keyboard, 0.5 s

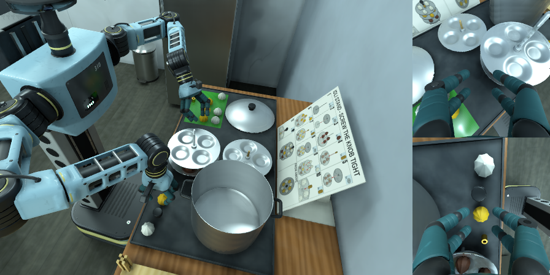R -110 682 371, 0 100 0, -96 0 27, 38, tips 19 -27 131, 19 27 131, -19 27 131, -19 -27 131. L 4 627 686, 38 78 -50, -78 -1 -62, 38, tips 19 27 131, 19 -27 131, -19 -28 131, -19 27 131. Base. Camera 1556, 4 74 67, 100 -5 0

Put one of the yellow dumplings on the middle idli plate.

R> d2 f6 w9 L> d26 f42 w122 i16 q26 j24 x1
